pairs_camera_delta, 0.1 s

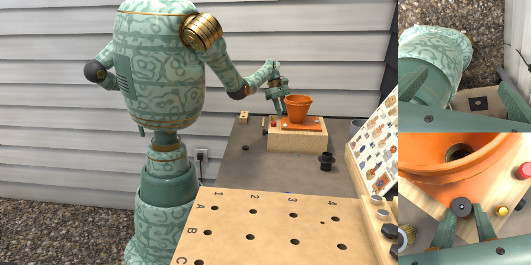R 381 -91 1607, 27 96 4, -83 25 -51, 29. L -241 -13 1762, 14 93 34, 57 -35 74, 110. Base. Camera 1395, -4 -92 -39

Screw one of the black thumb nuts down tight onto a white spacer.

R: position x=+1 y=+4 z=-12 rotation rx=+0.0 ry=+0.2 rz=+0.0 | L: position x=+0 y=+0 z=+0 | base forward=+0 left=+0 turn_left=+0.0
